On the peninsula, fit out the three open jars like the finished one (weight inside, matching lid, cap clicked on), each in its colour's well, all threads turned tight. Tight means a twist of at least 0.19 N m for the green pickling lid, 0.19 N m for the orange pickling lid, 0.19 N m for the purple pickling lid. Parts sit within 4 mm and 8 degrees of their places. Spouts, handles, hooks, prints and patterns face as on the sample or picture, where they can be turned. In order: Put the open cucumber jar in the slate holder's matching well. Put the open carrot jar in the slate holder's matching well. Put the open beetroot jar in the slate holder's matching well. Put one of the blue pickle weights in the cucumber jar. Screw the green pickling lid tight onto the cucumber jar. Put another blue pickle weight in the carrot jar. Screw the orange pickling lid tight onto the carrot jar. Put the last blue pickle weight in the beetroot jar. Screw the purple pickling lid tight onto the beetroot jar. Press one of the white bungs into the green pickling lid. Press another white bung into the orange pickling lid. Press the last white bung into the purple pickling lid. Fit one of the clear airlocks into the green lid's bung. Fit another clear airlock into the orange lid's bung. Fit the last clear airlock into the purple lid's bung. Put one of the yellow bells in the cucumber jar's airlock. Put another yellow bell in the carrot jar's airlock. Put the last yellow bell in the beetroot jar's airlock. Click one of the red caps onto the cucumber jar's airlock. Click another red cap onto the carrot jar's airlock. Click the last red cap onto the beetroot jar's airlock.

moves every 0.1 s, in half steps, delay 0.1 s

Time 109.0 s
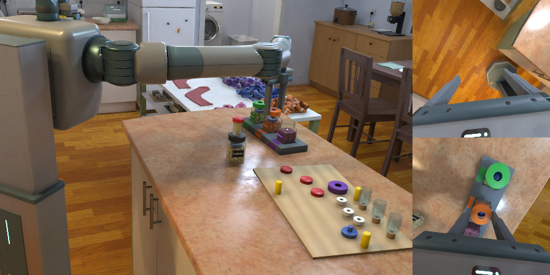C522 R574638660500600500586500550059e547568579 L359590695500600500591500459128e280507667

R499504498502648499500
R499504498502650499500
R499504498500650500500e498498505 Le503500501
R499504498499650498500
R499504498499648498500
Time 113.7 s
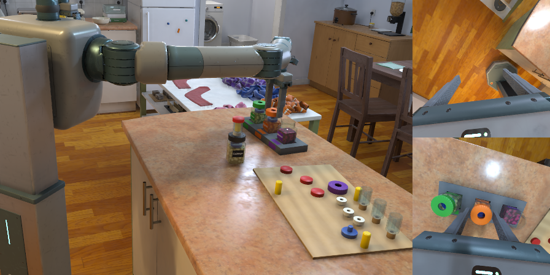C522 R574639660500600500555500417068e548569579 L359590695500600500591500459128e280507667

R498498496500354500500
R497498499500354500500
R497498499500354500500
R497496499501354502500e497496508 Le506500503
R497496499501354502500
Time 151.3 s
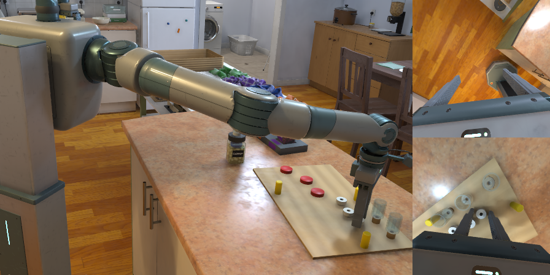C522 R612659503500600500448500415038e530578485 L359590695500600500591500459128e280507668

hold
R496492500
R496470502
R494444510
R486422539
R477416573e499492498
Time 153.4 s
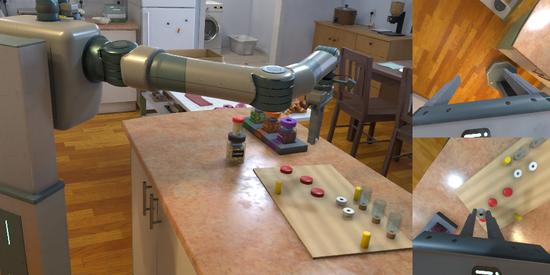C522 R592631577500600500447500415027e543569508 L359590695500600500591500459128e280507668

R459484637
R459484637
R459486637
R459486637e517478615
R459488637
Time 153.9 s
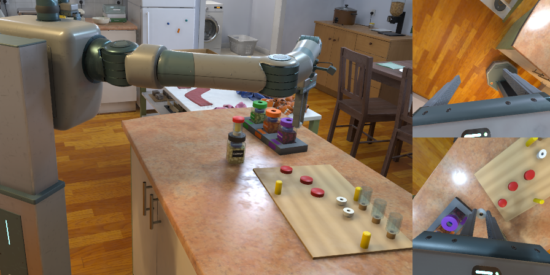C522 R585628606500600500447500415027e549566529 L359590695500600500591500459128e280507667

R459488637
R459488637
R459490637
R457492638
R457494638
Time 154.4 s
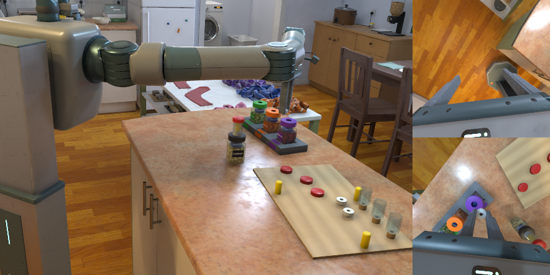C522 R577626634500600500448499415027e551562553 L359590695500600500591500459128e280507667

R457496638
R459498637e468488637
R459500637
R461504636
R461508631
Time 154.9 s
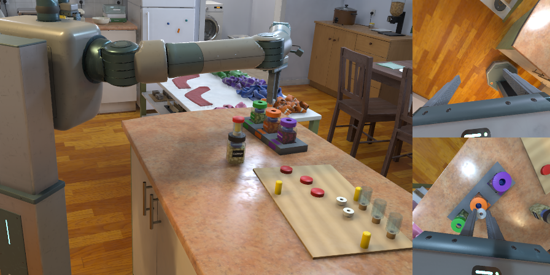C522 R570626662499600500447499415027e547560580 L359590695500600500591500459128e280507667

R466516615
R471522592
R481518558
hold
hold
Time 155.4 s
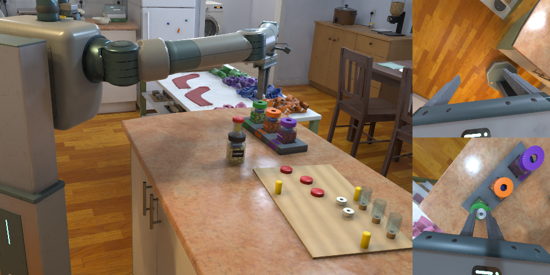C522 R563629685499600499448499415027e537562603 L359590695500600500591500459128e280507667

hold
hold
hold
R499512498
R499524498
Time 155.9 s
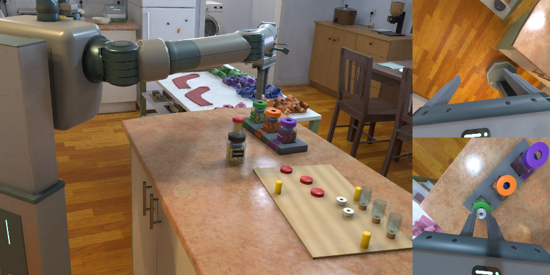C522 R563630686500600500448500415027e536562604 L359590695500600500591500459128e280507667

R500532496
R499534498
R499528498
R498526496
R498520496
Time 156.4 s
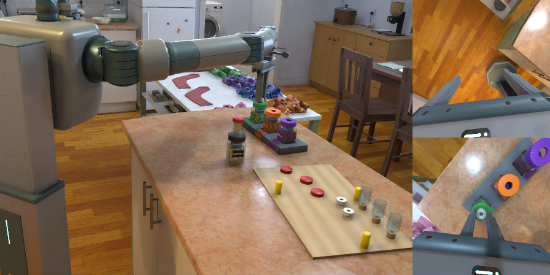C522 R563634686500600500447500415027e537564604 L359590695500600500591500459128e280507667

R499510498498500501513
R499508498
hold
hold
R498496496
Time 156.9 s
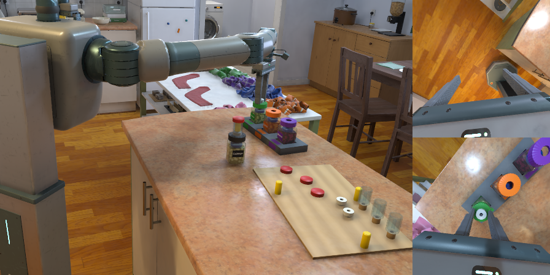C522 R563635686500600500447500415040e536565605 L359591695500600500591500459128e280507667

R501488497
R499478498
R499470498
R496470497
R498478496
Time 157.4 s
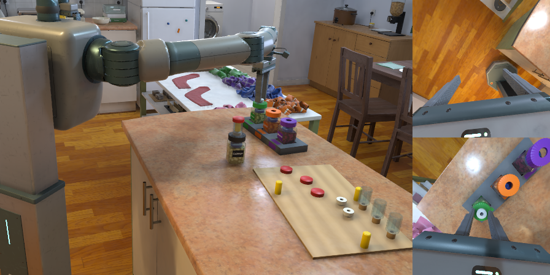C522 R563633686500600500447500415040e536564605 L359590695500600500591500459128e280507667

R498486496
hold
R499496498500500500468
hold
hold
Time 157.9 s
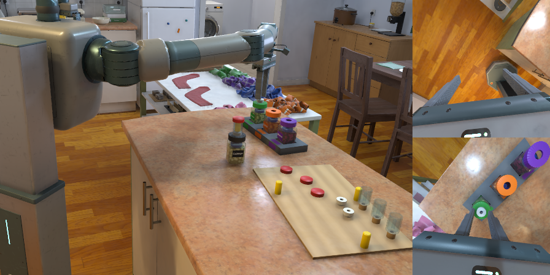C522 R563631686500600500447500415038e536563604 L359590695500600500591500459128e280507667

hold
R498500496
R498506496
R498514496
R499522498
R499526498
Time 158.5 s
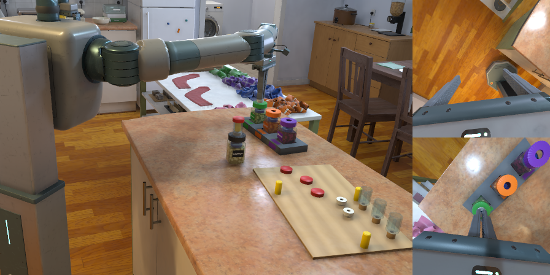C522 R563632686500600500447500415006e536563604 L359590695500600500591500459128e280507667

R499530498
R499538498
R499540498
R499538498
hold
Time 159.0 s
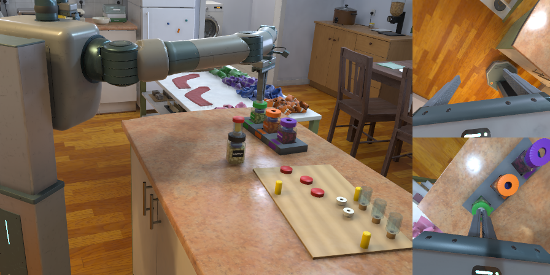C522 R563633686500600500447500415006e536564605 L358590695500600500591500459128e280507667

hold
R501518497
R500496496
R503472489
R507450474
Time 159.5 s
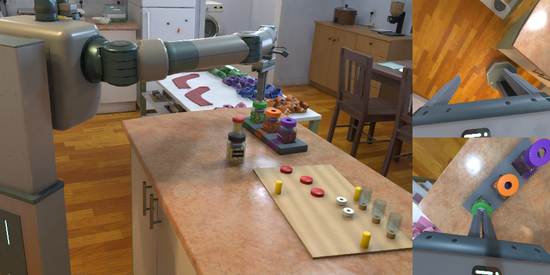C522 R563633686500600500447500415006e536564605 L359591695500600500591500459128e280507668

R515444434
R523454393
R532478363
R538494353500502500538
R540506353
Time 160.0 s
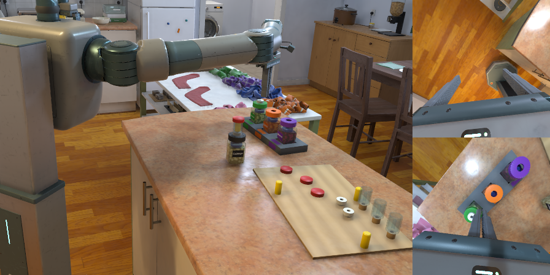C522 R567625672501600500447500415006e543560590 L359590695500600500591500459128e279507667

R538510353
R537510354
R536510353e519508368
R536512353
R536514353
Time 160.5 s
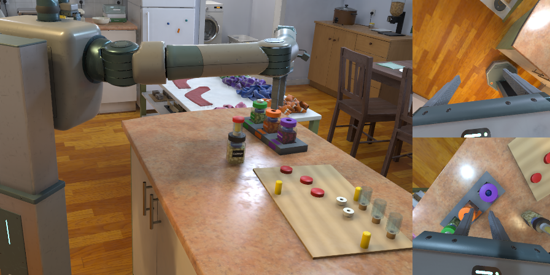C522 R575627643501600500447501415044e551562560 L359590695500600500591500459128e280507667

R536516353499502503500
R536518353
R537518354
R537518354500502500500
R535518355
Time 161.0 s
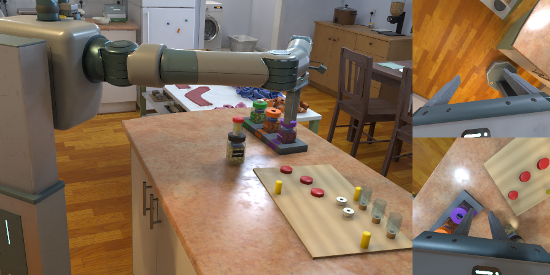C522 R582631613500600500446500416044e550566534 L359590695500600500591500459128e280507667

R535518355
R535520355
R537522354
R537522354
R537522354e461516417
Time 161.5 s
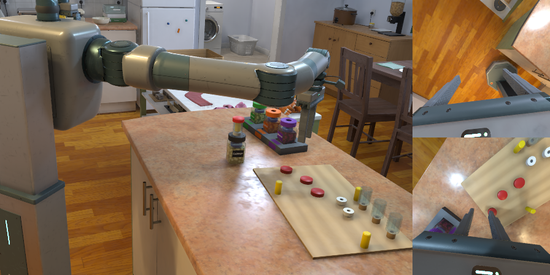C522 R590635584500600500445500416044e544569511 L359590695500600500591500459128e280507667

R535522355499502498500e462518423
R535524355e462520427
R535526355e463514434
R535530355500502500500e465512442
R536530357e470510450
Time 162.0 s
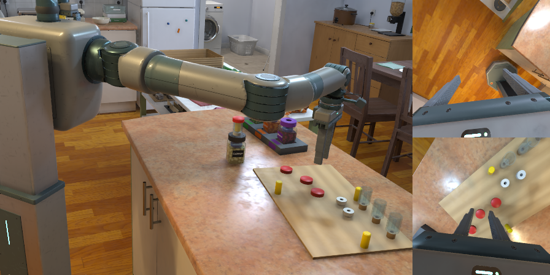C522 R597641555500600500445500417044e536572495 L359590695500600500591500459128e280507667

R536532357e470508455
R534536358e473512462
R533538361
R529542379499502498500
R523544402
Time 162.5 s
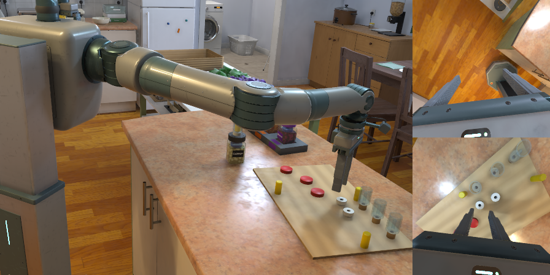C522 R605648526499600501444500417044e530574485 L359590695500600500591500459128e280507668

R513532439
R507516469
hold
R498498496
hold
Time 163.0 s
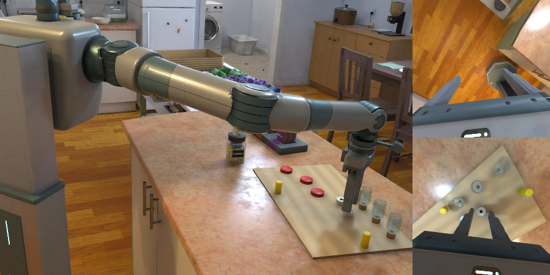C522 R608654513500600501444500417044e529575484 L359590695500600500591500459128e280507668

hold
R497510499
R498520501
R498526501
R498524501
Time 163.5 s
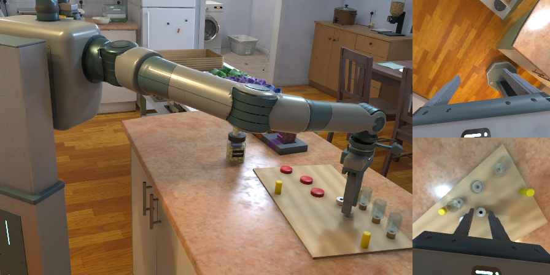C522 R608657513500600500444500417044e529575484 L359590695500600500591500459128e280507668

hold
R497506499
hold
R497498499500500500460
R497498499500500500460
